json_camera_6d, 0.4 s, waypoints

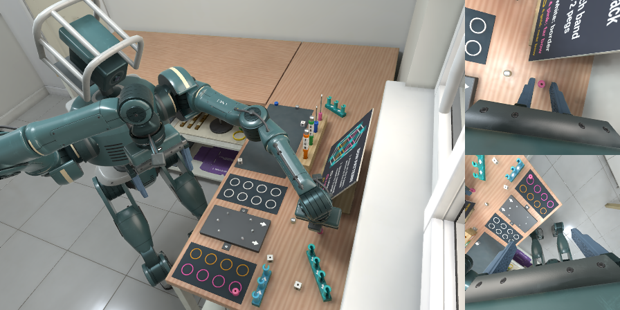R -152 53 753, 13 71 69, -80 49 -35, 110. L 253 191 940, 29 38 88, 91 19 -38, 30. Base. Camera 1638, -13 -71 -69
{"right": {"position": [-0.152, 0.053, 0.753], "rotation": [0.586, 0.506, -0.633, -0.800, 0.488, -0.350], "gripper": 0.110}, "left": {"position": [0.253, 0.191, 0.940], "rotation": [0.312, -0.905, 0.288, 0.906, 0.191, -0.378], "gripper": 0.030}, "base": [0.000, 0.000, 0.000]}

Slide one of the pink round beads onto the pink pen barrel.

{"right": {"position": [-0.152, 0.053, 0.753], "rotation": [0.586, 0.507, -0.633, -0.800, 0.488, -0.350], "gripper": 0.110}, "left": {"position": [0.260, 0.220, 0.968], "rotation": [0.313, -0.905, 0.287, 0.906, 0.194, -0.377], "gripper": 0.030}, "base": [0.000, 0.000, 0.000]}
